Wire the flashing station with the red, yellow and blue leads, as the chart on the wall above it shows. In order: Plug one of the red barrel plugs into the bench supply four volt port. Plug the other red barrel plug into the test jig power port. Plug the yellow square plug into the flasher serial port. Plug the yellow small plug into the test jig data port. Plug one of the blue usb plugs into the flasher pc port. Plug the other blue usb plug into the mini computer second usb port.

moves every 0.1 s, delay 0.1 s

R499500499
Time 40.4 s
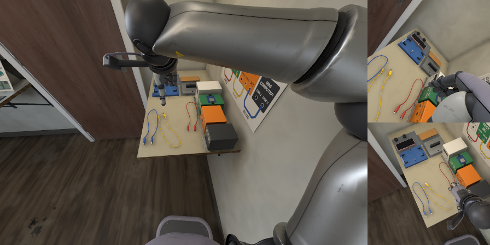C548 R482553331500600500506500600081t513490603i518589604m503590605r489590602e549517275

R499497499
R499490500e500491500
R499480500e500482500
R499471500e500474500
R499466499e499471499
R500468499e500471499
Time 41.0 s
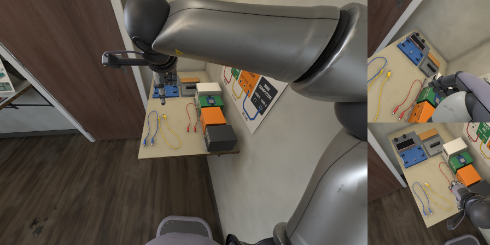C548 R482552331500600500506500600081t513490603i518589604m503590605r489590602e549516274

R500471499e500472500
R500477500e501473501
R499485500e501479501
R499492500
hold
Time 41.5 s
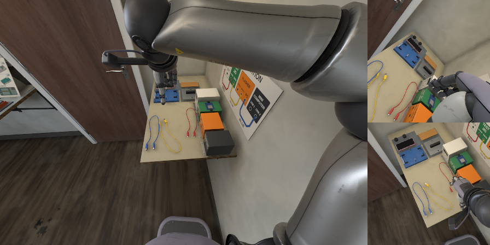C548 R482552331500600500506500600081t513490603i518589604m503590605r489590602e549517275

hold
hold
hold
B501505498
B504513493
B507524487
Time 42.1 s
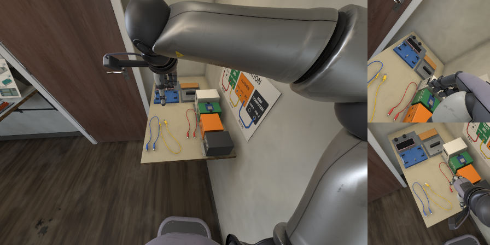C548 R482553331500600500506500600081t513490603i518589604m503590605r489590602e548517275

B509535481
B512544477
B515552472
B517558469
B518563466
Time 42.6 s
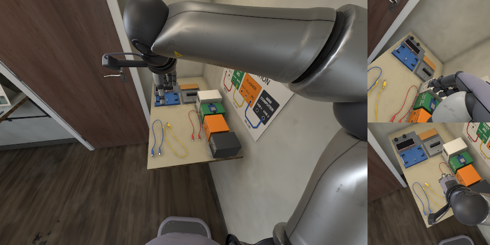C548 R482553332500600500506500600081t513490603i518589604m503590605r489590602e546517275

B519566465
B519568464
B519567464
B519565465
B518561467
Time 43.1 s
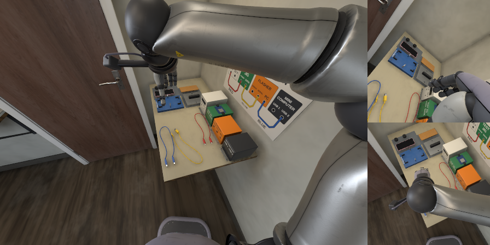C548 R482553331500600500506500600081t513490603i518589604m503590605r489590602e547517275

B516555470
B514548474
B511540478
B508531483
B505520489
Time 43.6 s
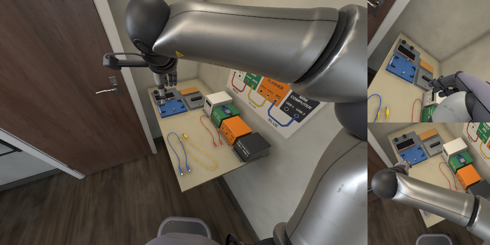C548 R483553331500600500506500600081t513490603i518589604m503590605r489590602e549517274

B503510495
B501505495
B502507489
B504513478
B507520468
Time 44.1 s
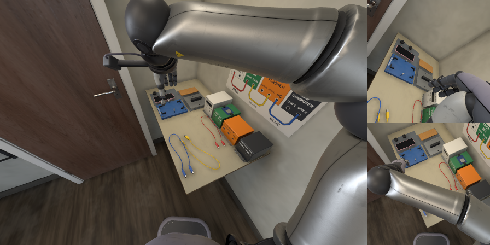C548 R482552332500600500506500600081t513490603i518589604m503590605r489590602e548517275

B509527458
B511533449
B513538441
B515542434
B517545428
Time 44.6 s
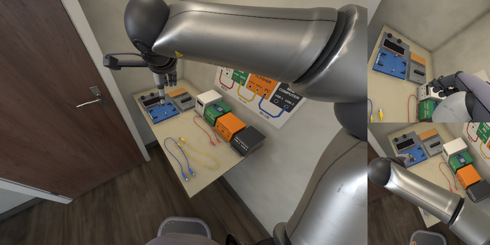C548 R482553332500600500506500600081t513490603i518589604m503590605r489590602e548517274

B518548423
B519550420
B520552417
B520552416
B520552416
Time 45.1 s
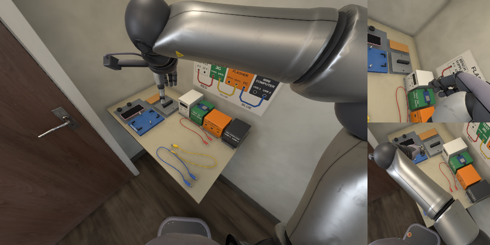C548 R482552332500600500506500600081t513490603i518589604m503590605r489590602e548517274

B519551418
B519550421
B518547425
B516543430
B514539436
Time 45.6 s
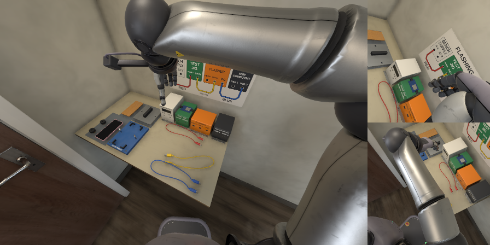C548 R482553331500600500506500600081t513490603i518589604m503590605r489590602e549517274

B512535444
B511530452
B508524462
B506518471
B503512482
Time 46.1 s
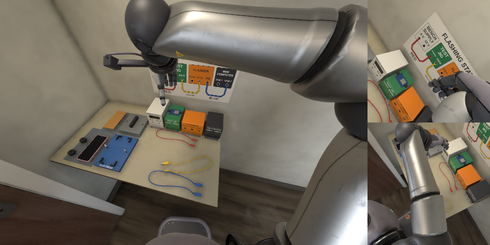C548 R482553331500600500506500600081t513490603i518589604m503590605r489590602e550517274

B502506492
hold
hold
hold
hold
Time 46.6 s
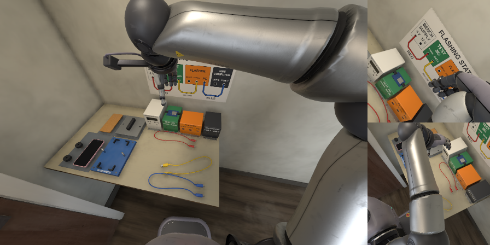C548 R482553331500600500506500600081t513490603i518589604m503590605r489590602e549517275

hold
hold
Ri498500500m500490501r500495501
Ri497500500m500463490r500472498
Ri496500500m501450470r501448478
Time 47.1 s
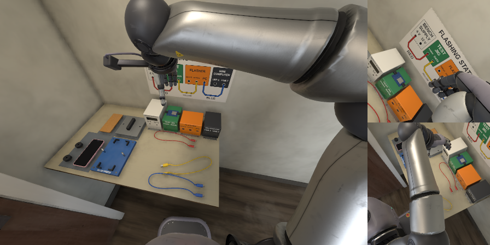C548 R482553331500600500506500600081t513490603i516589604m503577605r489582603e549517275

Rm502460461r502452460
Ri498500500m502481469r501472457
Rm501495485r501492472
Rm500498494
Rm500499496r500500496
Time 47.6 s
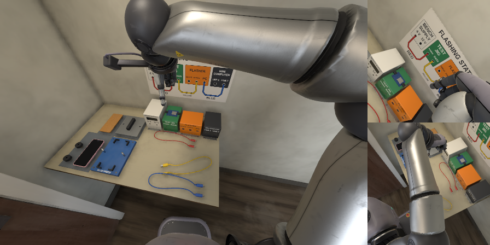C548 R482553331500600500506500600061t513489603i513589604m505537566r492534557e549517275

R500501501m500500497r500500498
R503508506499501497500
R510521515498504493500e496510514
R518540527497507487500e493518525
R526559537497510481500e490529536
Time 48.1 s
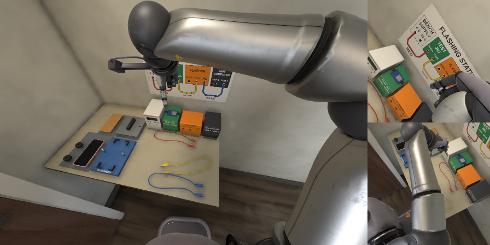C548 R485558335506600498509501600061t513489603i513589604m505537563r492534555e548519278

R533577542496511475500e487539543
R537589540496511471500e485550547
R538595534496510468500e483558546
R536595525497508467500e482563542
R531590515498506468500e482563535
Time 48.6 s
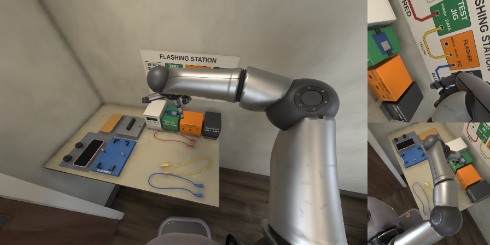C548 R501591350541591489524501597061t513489603i513589604m505537563r492534555e543538295

R524578507500504472500e483559527
R518563501501502477500e486550519
R511545498501500483500e490537512
R506527497e494523507
hold
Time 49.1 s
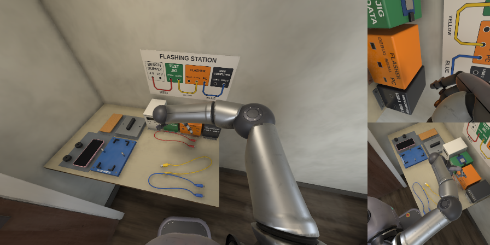C548 R509615351566574487526494596061t513489603i513589604m505537563r492534555e538556303

R501504498500500498500
hold
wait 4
R499498499
hold
hold
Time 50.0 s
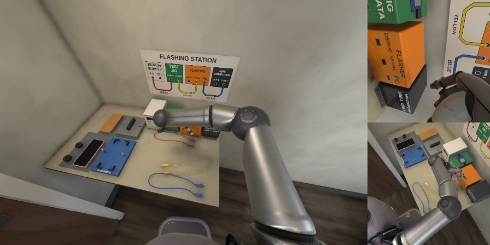C548 R509616351567573487526493596061t513489603i513589604m505537563r492534555e537558303

R499499499
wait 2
R498504494500496500500t500508501i500492501e501496499
R497509489500492500500t500511498i499489497e501491498
R496515483499489500500t500511495i500489494e503492498
R496518480499488500500t500512489i500488487
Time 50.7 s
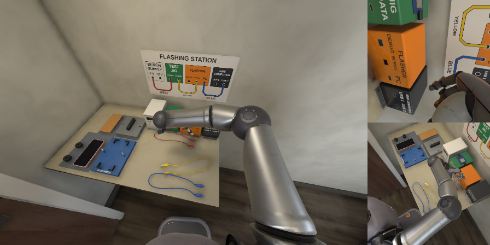C548 R508617350568573490521493597047t513498604i513579604m505537563r492534555e538556303

R496522481499488500500t500511488i500489489
R497524485499488500500t500512491i500489493
R498525492499488500500t501511495i501490497
R500525500498489499500t501510498i501495499
R501524508498492499500t501504500i501495500
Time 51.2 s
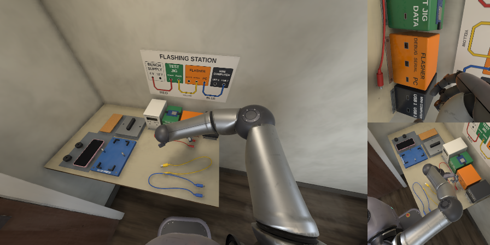C548 R507626344569573501505494600022t513515591i514562591m505537563r492534555e539557303

R502523515497495499500t500501500i500496500
R503521519497501499500
R504520521498506499500t500501500i500498500
R504521520499510499500
R503523517499512499500t500505499i501495499m500500499r500500499
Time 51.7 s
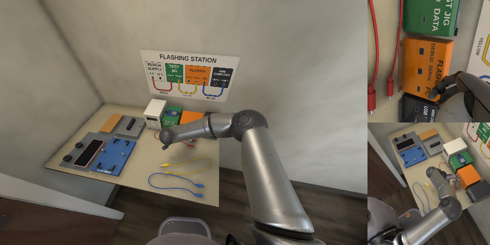C548 R509635351570572499504498600016t514518591i514558591m505537563r492534555e536564304

R502525512499512500500t500502500i500500501r500500501
R502526508499512500500t501505499i501496499r500500499
R502524505500512500500t501500500i499503500r500500501
R503521504500512500500i499504500m500500501
R502515504499509500500t500498500i499507501
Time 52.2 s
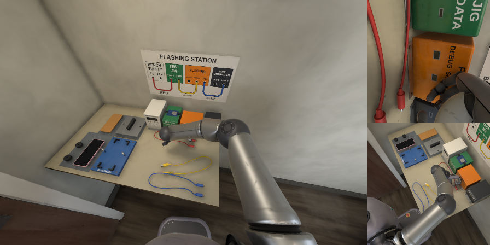C547 R509645355569571487520499598010t515522590i515553590m505537562r492534555e530573306

Ri499508501
Ri499508501
R503503505i499509501
hold
Ri499508501
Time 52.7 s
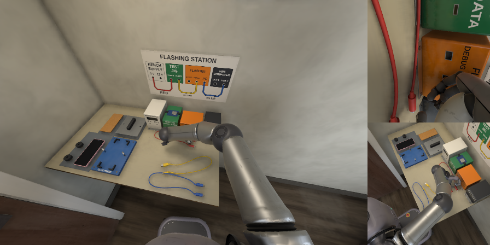C548 R509648354568571483525500597013t515521590i515556591m505537563r492534556e528576305

Ri499508501
R505502505i499508501
R507506506
R508510506
R508514506499502500500i499507500
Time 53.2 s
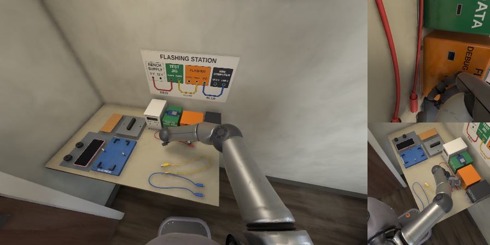C547 R510649355568571484524499597014t514521590i514558592m505537563r492534556e529576306

R507517506
R507518506
Ri500504499
R507516507i500502499
hold
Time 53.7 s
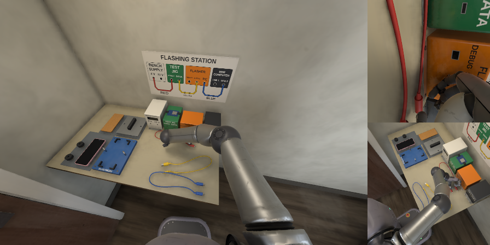C547 R510652356568572485524497597014t513521590i514558591m505537563r492534556e528579307

hold
R506500507t503501501
R506494507i499508501
R506488508t504501501
R506483508i499509501
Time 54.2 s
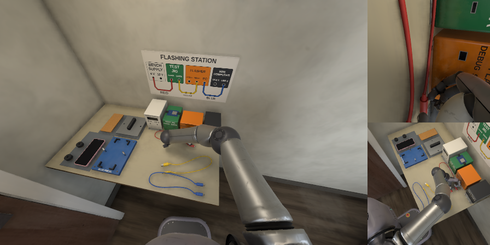C547 R510652354568571484524499597012t513521591i515556591m505537563r492534556e529578306

R506478508t502500500
R505476508t499500500i498511501
R504481508i498512501
Ri497512500
Ri497513500
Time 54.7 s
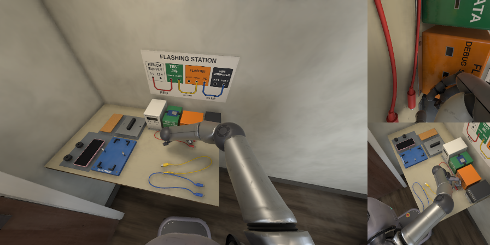C547 R511646354569571482524501597011t515522591i515555592m505537563r492534556e530574306

hold
Ri497514500
hold
Rt500501500i497512500
R502495508
R502495507i496512500
R502495505506500502500
R502495504510497503500
